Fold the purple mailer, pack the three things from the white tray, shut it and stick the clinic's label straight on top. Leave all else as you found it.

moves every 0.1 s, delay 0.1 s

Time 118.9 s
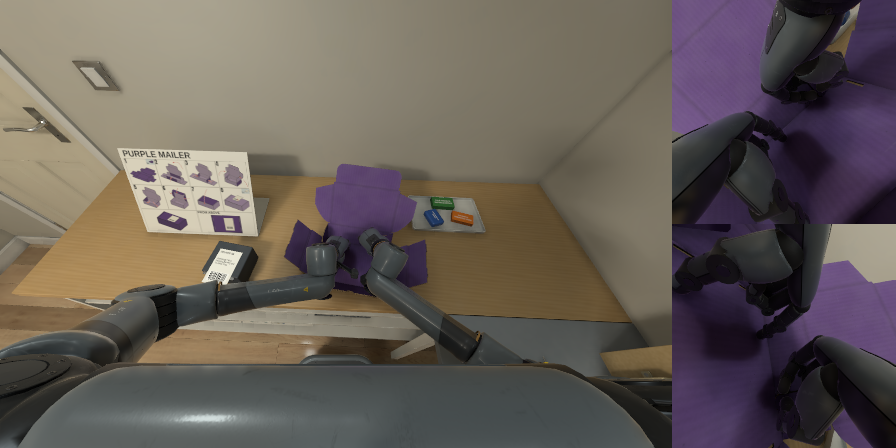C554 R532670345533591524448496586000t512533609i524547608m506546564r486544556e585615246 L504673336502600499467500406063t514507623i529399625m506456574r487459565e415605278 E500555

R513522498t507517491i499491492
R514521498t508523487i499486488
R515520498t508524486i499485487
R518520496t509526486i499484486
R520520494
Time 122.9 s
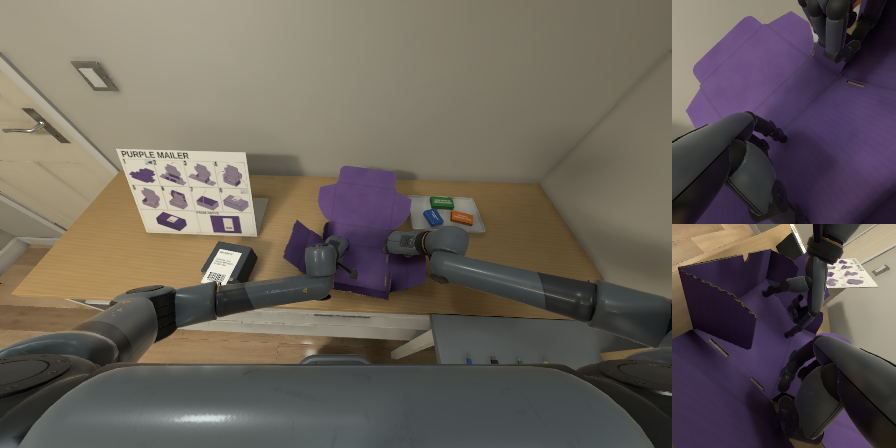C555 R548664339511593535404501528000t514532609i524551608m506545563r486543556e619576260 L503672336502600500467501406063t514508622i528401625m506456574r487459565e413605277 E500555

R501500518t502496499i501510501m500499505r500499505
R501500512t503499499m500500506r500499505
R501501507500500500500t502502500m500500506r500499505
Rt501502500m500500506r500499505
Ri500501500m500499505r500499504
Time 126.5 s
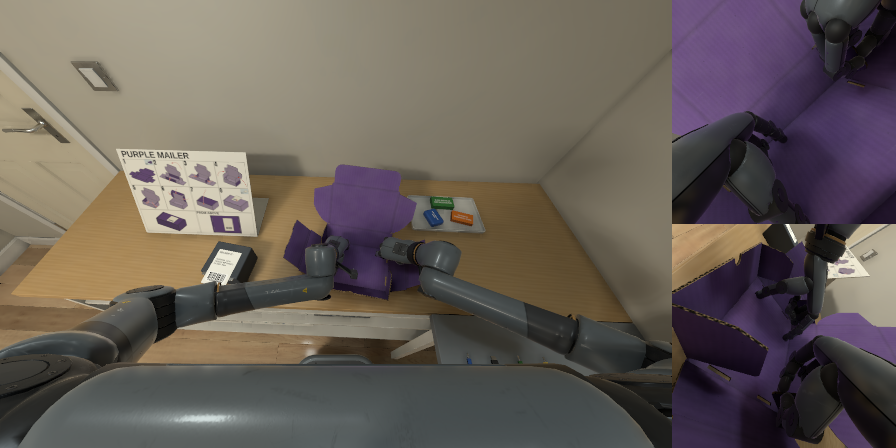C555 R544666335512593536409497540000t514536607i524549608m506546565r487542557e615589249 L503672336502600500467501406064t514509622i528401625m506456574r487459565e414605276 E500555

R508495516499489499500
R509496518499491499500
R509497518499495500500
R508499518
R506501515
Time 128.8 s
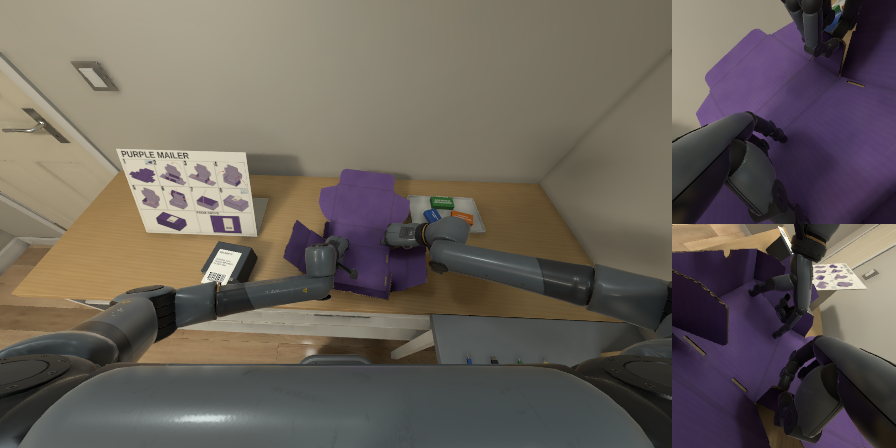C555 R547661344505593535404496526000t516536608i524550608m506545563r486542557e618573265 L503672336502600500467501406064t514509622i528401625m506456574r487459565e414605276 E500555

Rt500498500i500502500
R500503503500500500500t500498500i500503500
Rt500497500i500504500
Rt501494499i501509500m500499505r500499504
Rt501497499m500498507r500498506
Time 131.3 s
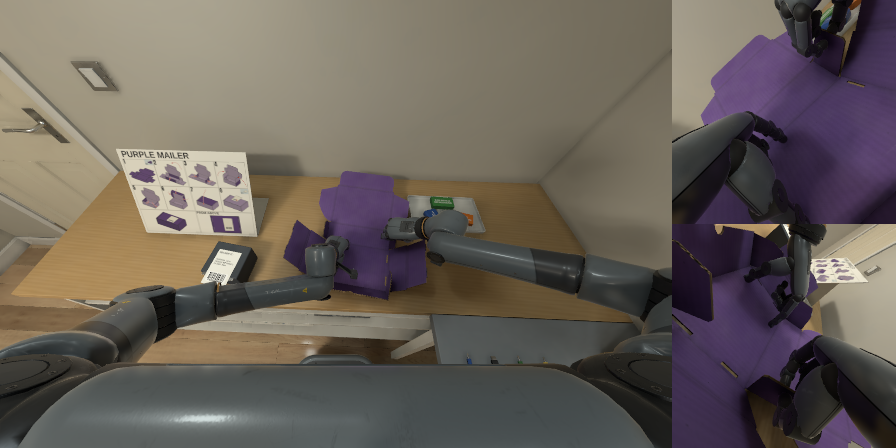C555 R549662351507593537403497526000t517535607i524551607m506544574r487540566e616573269 L503672336502600500467501406064t514509622i528401625m506456574r487459565e413605276 E500555

R499501500499499500500m500500497r500500497
R499501498t503516492i499488491r500500497
R499501495t503517491i499487490m500500497
R499501491m500500497r500500497
R498502488m500500497
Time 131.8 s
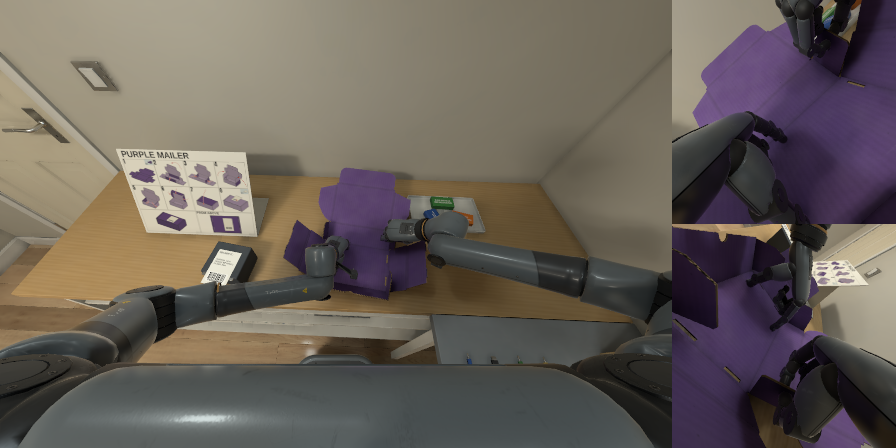C555 R548661348507593537403497525000t517536607i524551609m506546570r487540561e617572268 L503672336502600500467501406064t514509622i528401625m506456574r487459565e414605276 E500555

R498503487
R498504486t502515492m500500497r500501498
R497506485499500500500
R496507486499502500500
R495509487499505500500t503514492i499485488m500500497r500501499
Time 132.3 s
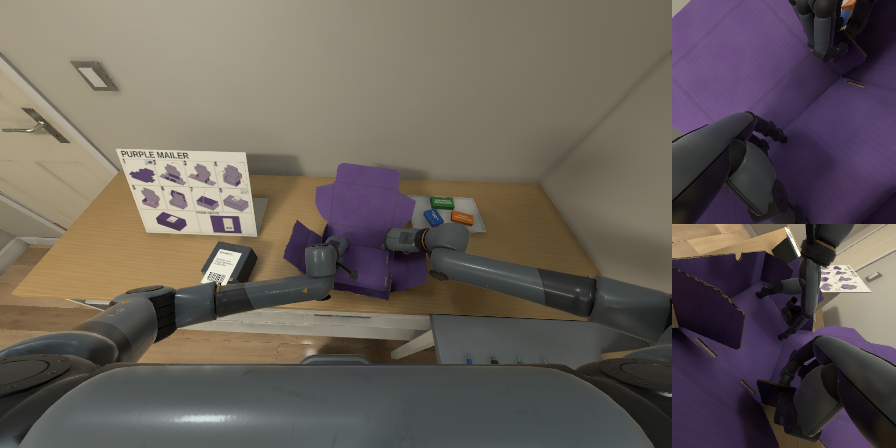C555 R547663340507593537403497526000t517538607i524552609m506546566r487541558e619575261 L503672336502600501467501406064t514509622i528402625m506456574r487459565e413605276 E500555

R494509489499509500500
R492509491499513500500
R494507494499511500500r500501499
hold
R499503500t504515492i499484487
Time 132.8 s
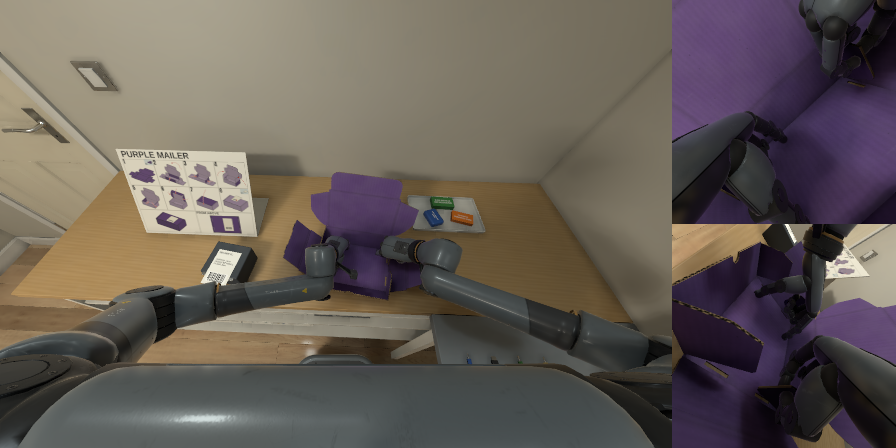C555 R544666335512593535409497541000t516538607i524551609m506546564r486542557e615587250 L503672336502600501467501406064t514509622i528402625m506456574r487459565e413605276 E500555

R499503500499501500500
hold
hold
R498505498499501499500t504514493i499485489
R495509496499503499500
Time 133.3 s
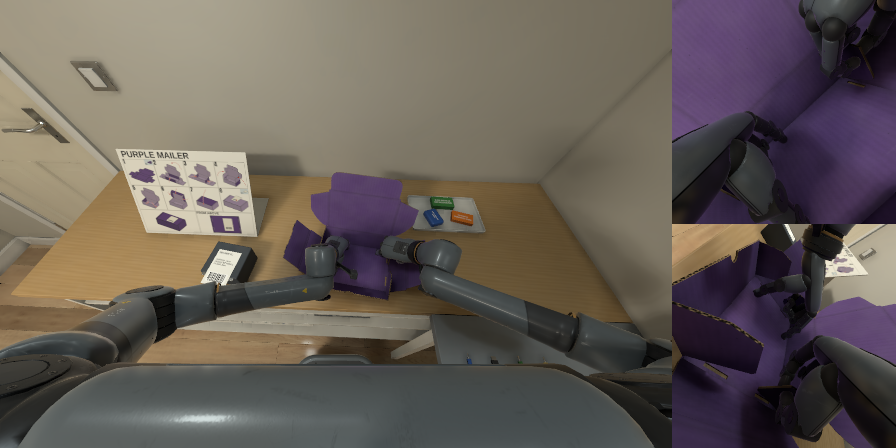C555 R544666335513593535409497542000t516538607i524551609m506546564r486543556e615588249 L503672336502600501467501406064t514509622i528402625m506456574r487459565e413605276 E500555

R493512496499507500500
R493511497499510500500t504513494
R492511500499513500500
R491510503499516500500
R491509505499519500500i499486489
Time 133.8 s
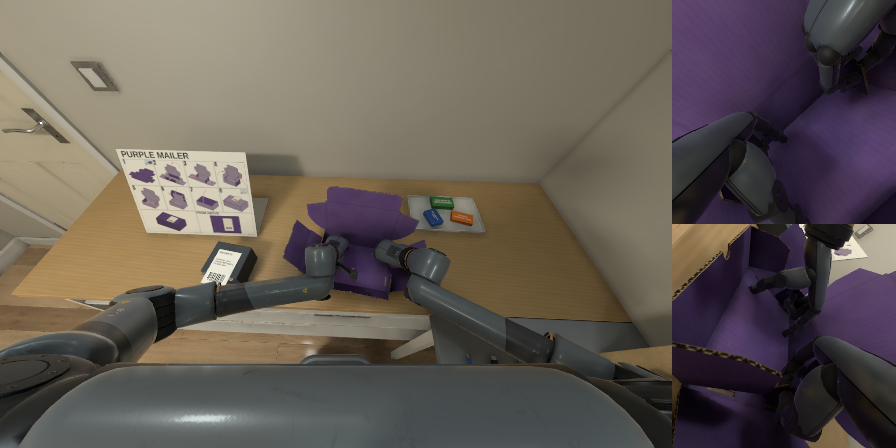C555 R540669334518593533418496557000t516538607i524551609m506546563r486543556e608598243 L503673336502600501467501406064t514509622i528401625m506456574r487459565e413605276 E500555

R491509506498521500500
R492510507498521500500
R492511508498521500500
R494511508498520500500
R495512508498518500500t503514493i499487491m500499501
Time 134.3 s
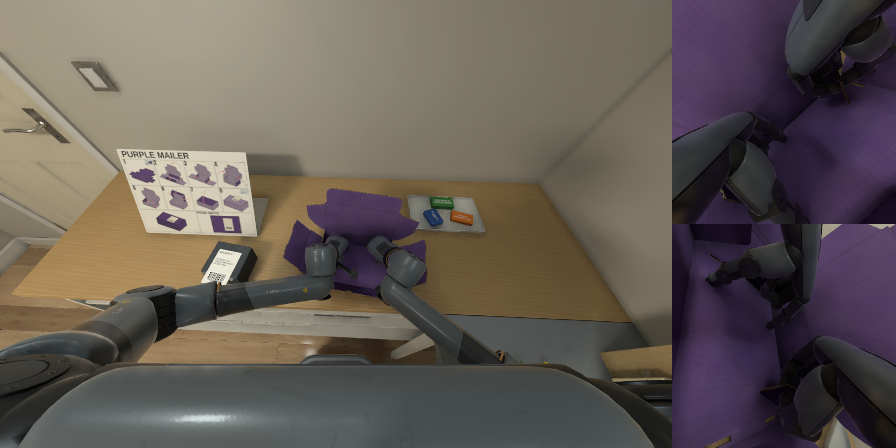C555 R537670337529593524445496583000t516537607i524551609m506546562r486543556e589613236 L503673336502600500467501406063t514508622i528401625m506456574r487459565e414605277 E500555

R497512507498513499500
hold
hold
hold
R501513502 L494521500
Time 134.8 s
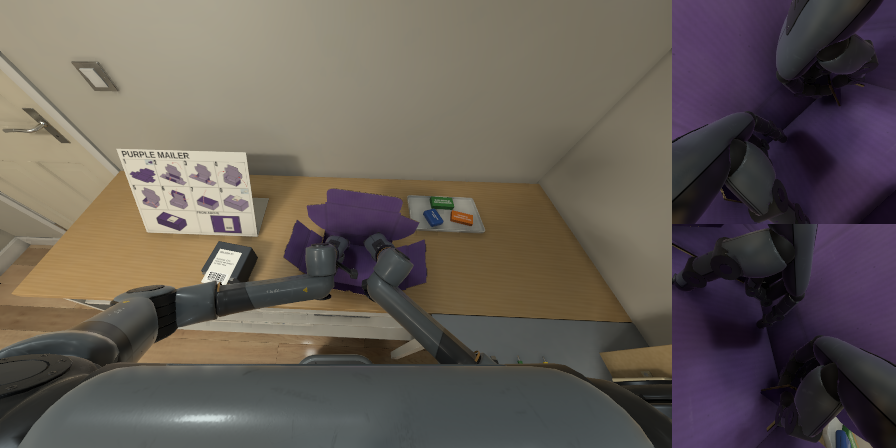C554 R535670339533592520457496590000t516537607i524551609m506546562r486543556e580617236 L503673336501600500467501406063t514508622i528401625m506456574r487459565e414605277 E500555

R501516502
hold
R501516501
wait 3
R502517501
R502518501
hold
hold
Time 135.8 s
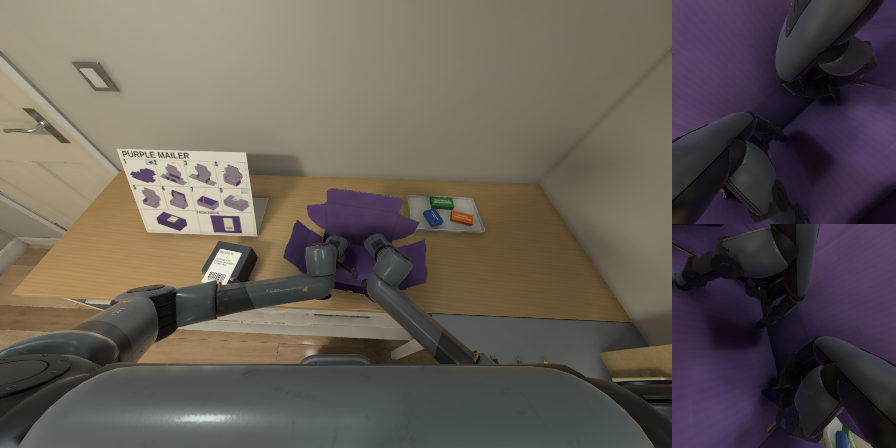C554 R535670339533592520457495590000t515537606i524550608m506546561r486543556e579617236 L503673336501600500467500406063t514507622i528400625m506456574r487459565e414605277 E500555

R502518501 L494519500t503494502i499508501
L494507500t503468500i497531499m500500499
R502519501 L494491499t504457497i496543496m500500497r500500498
L496471499t504450491i495552490r500500497
L499452500500499500500t503466489i497532488m500500497e487487508
L494447499500500496500t500517503i502482504m500500504r500500503
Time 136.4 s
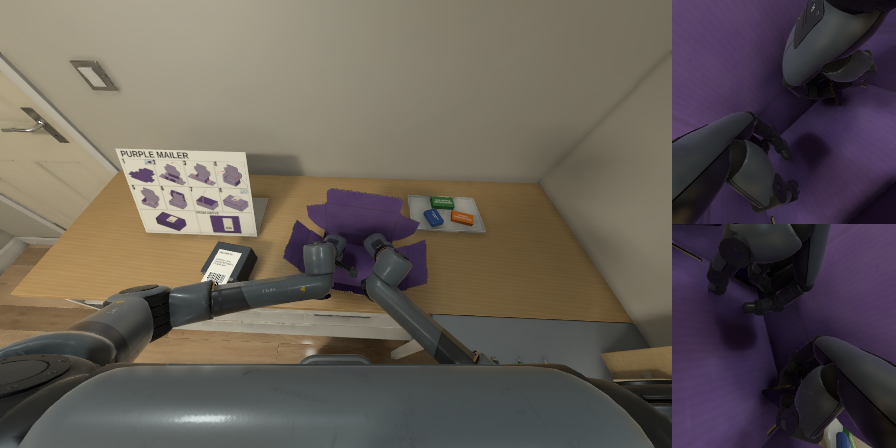C555 R535670339533592520457496590000t514536607i524550608m506546561r486543556e579617235 L501666334500600498468498405002t517467621i525441621m506456571r487459563e411603276 E500555

L491458499500501493500t499526506m500500504
L494480500
L499496503499500499500
L501502504t500503500
hold
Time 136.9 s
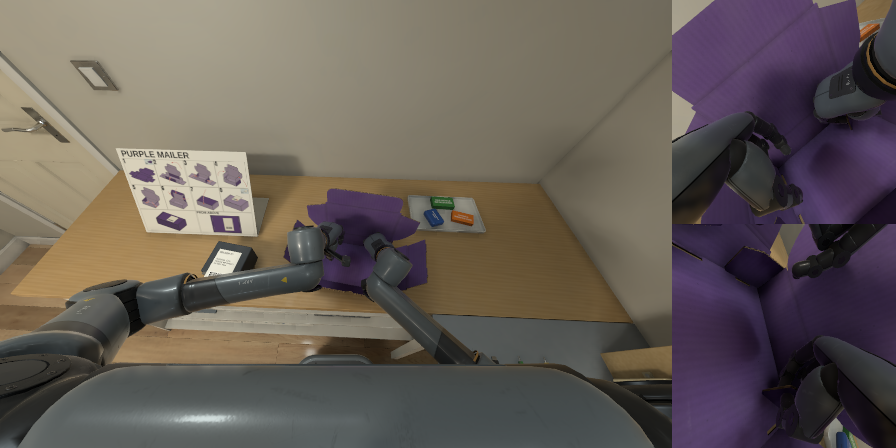C555 R535670339533592520457496590000t514536607i524550608m506546561r486543556e580617235 L499649333506600499468501405027t517483624i526423625m506456575r487459566e404598276 E500555

L500501503
L489488501501501489500
L474471498503502474500
L460467494504502467500
L454473492503502468500
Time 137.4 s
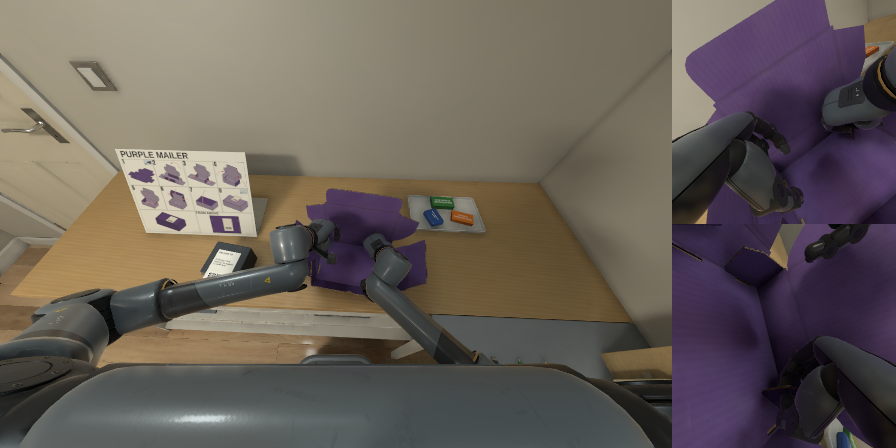C555 R534670339533592520457496590000t514536607i524550608m506546561r486543556e579617235 L494643332524597500468508406028t517484624i526423625m506456575r487459566e393594268 E500555

L451484493502502475500
L448495495501502484500
L446504497500501491500
L446508499
L454509500
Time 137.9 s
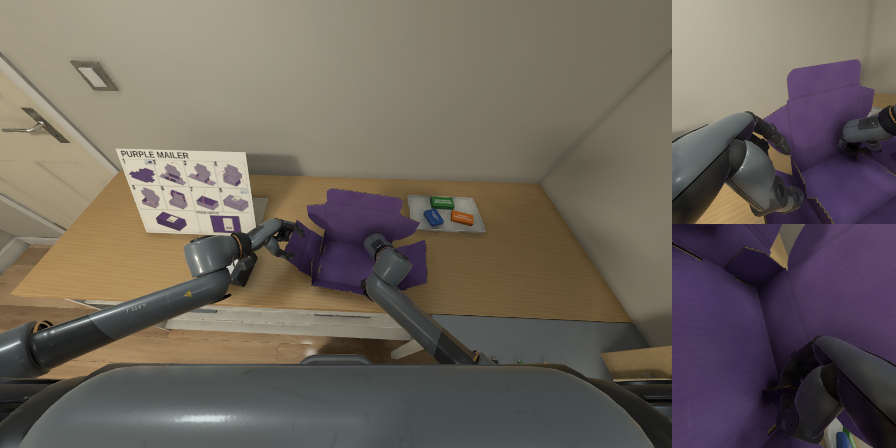C555 R535670339533592520457496590000t514536607i524550608m506546561r486543556e579617235 L468634328559581503472524407028t517484624i526423625m506456575r487459566e375574243 E500555

L465508500
L479506501
L492503502
hold
hold
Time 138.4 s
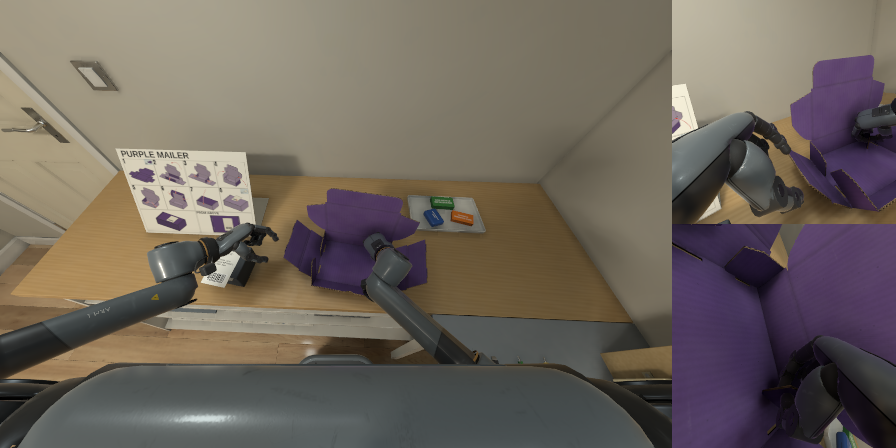C555 R535670339533592520457496590000t514536607i524550608m506546561r486543556e579617235 L452637327560580503473524407028t517484624i526423625m506456575r487459566e372565239 E500555

L501502503
hold
L501502504
L501503505
L501503506
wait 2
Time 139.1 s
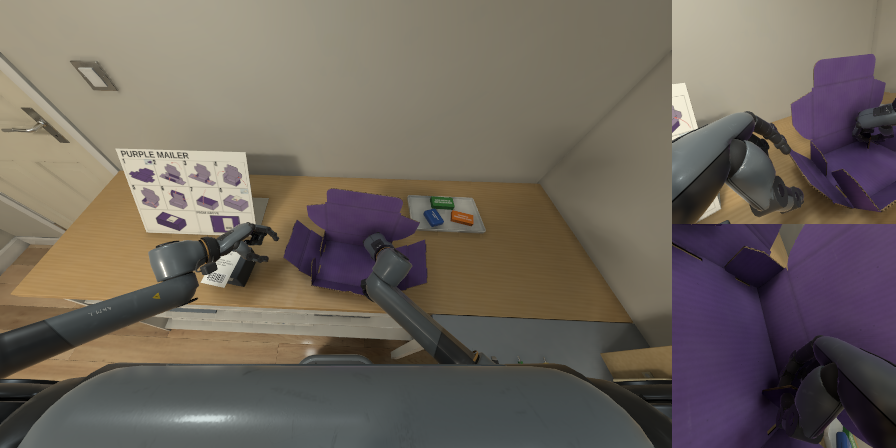C555 R535670339533592520457496590000t514536607i524550608m506546561r486543556e579617235 L452637328560580503473524407028t517484624i526423625m506456575r487459566e372566239 E500555

hold
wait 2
Le501505498
hold
Le502508496
L501501503e503510495
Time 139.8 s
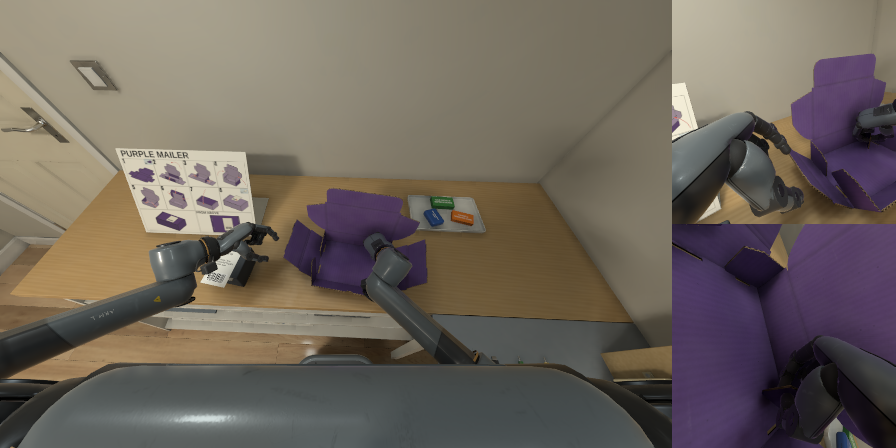C555 R535670339533592520457496590000t514536607i524550608m506546561r486543556e579617235 L452637328560580503473524407028t517484624i526423625m506456575r487459566e373567239 E500555

Le503510495
Le503509495
Le504511494
Le505513493
L501502503e506515492
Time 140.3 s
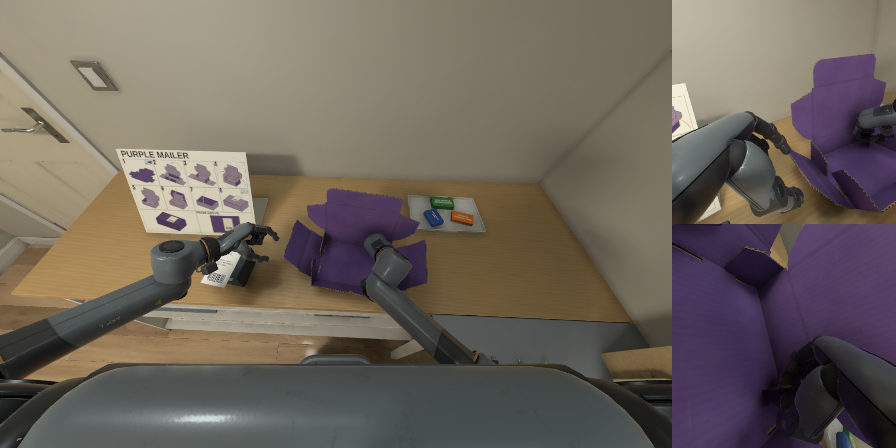C555 R535670339533592520457496590000t514536607i524550608m506546561r486543556e579617235 L452637328560580503473524407028t517484624i526423625m506456575r487459566e374572236 E500555

L501511502e508520491
L503524500501501500500e512526491
L505534498502500500500e516530490
L508539497501499500500e520532488
L518529493500495500500e515523490
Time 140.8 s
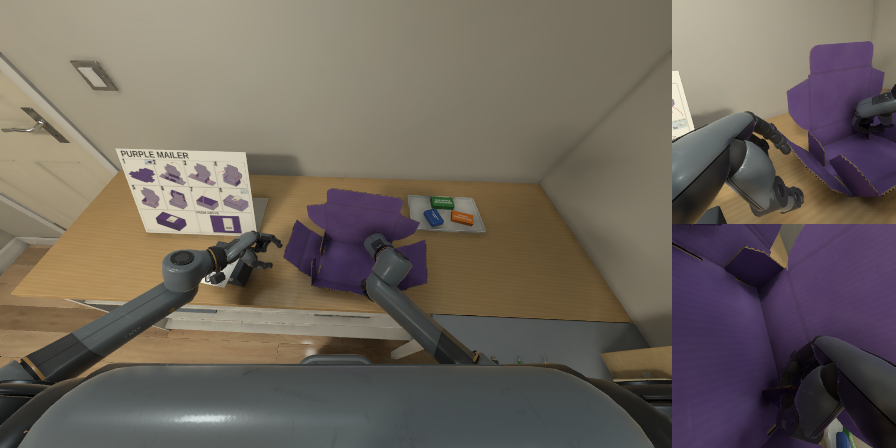C555 R535670339533592520457496590000t514536607i524550608m506546561r486543556e579617235 L453648327560580505473526407028t517484624i526423625m506456575r487459566e380584231 E500555

L532511489499491500500e504505496
L538506486499490501500
L537511486500492501500
L530516488502489500500e521523483
L522518492504484500500e538533463
